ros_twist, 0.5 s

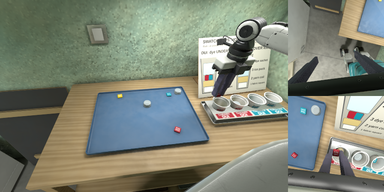R 368 -530 110, 0 0 -100, -27 -96 0, 23. L 342 278 426, 0 0 -100, 0 -100 0, 128. Base. Head -28 43. Camera 143 -39 491, 65 -34 -68, -47 -88 0

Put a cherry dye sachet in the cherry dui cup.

right_twist: {linear: {x: -0.038, y: -0.030, z: -0.023}, angular: {x: 0.01, y: 0.01, z: -0.19}}
right_gripper: {position: 0.021}
left_twist: {linear: {x: 0.000, y: 0.000, z: 0.000}, angular: {x: 0.00, y: 0.00, z: 0.00}}
left_gripper: {position: 0.128}
cmd_vel: {linear: {x: 0.000, y: 0.000}, angular: {z: 0.000}}
head: {pan: 0.00, tilt: 0.00}
